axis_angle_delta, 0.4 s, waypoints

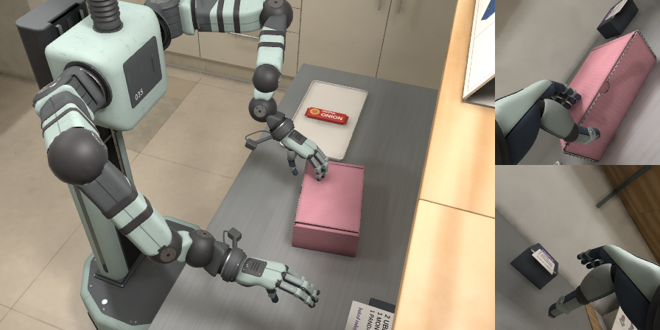R 633 -341 956, 65 1 -76, 76 0 65, 81, tips 13 -11 103, 18 89 104, 3 90 105, -11 90 102. L 544 35 904, 27 -6 -96, -95 16 -28, 58, tips 13 -5 104, 18 -74 105, 3 -76 105, -11 -74 102. Base. Camera 752 -837 1779, -28 67 -69, 92 38 -1

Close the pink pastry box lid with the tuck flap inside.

right position: 0.2 0.0 -0.1; thumb: 0.0 0.0 0.0; index: 0.0 -0.1 0.0; middle: 0.0 0.0 0.0
left position: -0.4 0.1 -0.6; rotation: 0.23 0.94 -0.26 1.8; gripper: 4.3; thumb: 0.0 0.0 0.0; index: 0.0 0.0 0.0; middle: 0.1 0.8 0.1; ring: 0.0 0.0 0.0
